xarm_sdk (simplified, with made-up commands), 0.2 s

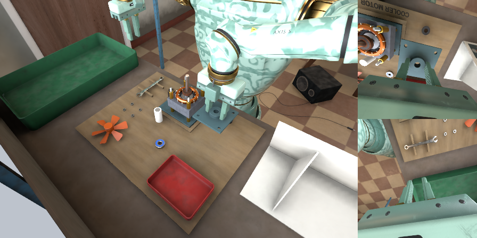R 355 -280 1010, 0 0 -100, 100 0 0, 24. L 418 128 938, 1 0 -100, -1 100 0, 37. Base. Camera 777 321 1375, -47 -44 -76, -66 75 -3
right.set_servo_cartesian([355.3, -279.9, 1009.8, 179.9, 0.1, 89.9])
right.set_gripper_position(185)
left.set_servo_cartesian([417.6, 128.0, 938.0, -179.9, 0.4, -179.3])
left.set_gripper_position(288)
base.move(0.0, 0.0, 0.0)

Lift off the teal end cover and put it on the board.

right.set_servo_cartesian([354.8, -280.2, 1010.1, 179.9, 0.2, 89.9])
left.set_servo_cartesian([420.9, 148.3, 892.5, -180.1, 0.6, -179.3])
left.set_gripper_position(2)
